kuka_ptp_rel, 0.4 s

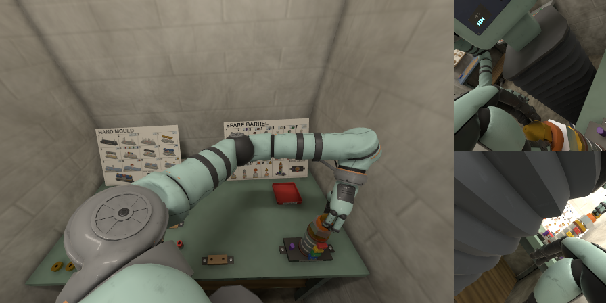R joints -48 20 -5 132 89 -59 -66, 155 -176 13, 24 27 -93, 51 78 36, 81, tips 13 -10 103, 18 89 104, 3 90 105. L joints 77 30 -59 78 158 -126 -47, 416 35 222, -1 1 -100, 93 37 0, 22, tips 13 -20 105, 20 -55 106, 6 -55 105. Torso joints 297. Base. Head 45 36. Camera 91 61 638, 53 57 -63, 70 -71 -5

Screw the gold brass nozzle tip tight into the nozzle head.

L: PTP_REL {A1 0.01, A2 -0.04, A3 0.00, A4 -0.09, A5 0.01, A6 -0.04, A7 -0.01}
L: GRIP(27.2)
L: SET_thumb({thumb_x -1.1, thumb_y 21.0, thumb_z 5.1})
L: SET_index({index_x 1.9, index_y -14.5, index_z 3.7})
L: SET_middle({middle_x 0.7, middle_y -10.9, middle_z 3.2})
